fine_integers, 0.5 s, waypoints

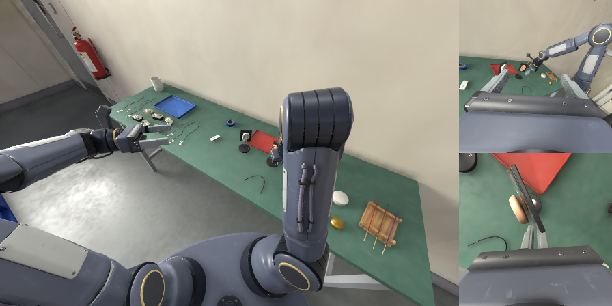R 436 -346 70, 23 -16 -96, -6 -99 15, 7. L 441 111 338, 5 -100 -7, -93 -7 35, 110. Camera 48 -15 674, 63 -13 -77, -20 -98 0
43605,-34625,6962,29609,-616,3547,705,44052,11115,33771,14477,-9460,9489,11000

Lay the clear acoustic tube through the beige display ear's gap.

43601,-34554,7136,29608,-616,3561,2795,44053,11121,33774,14481,-9469,9496,11000
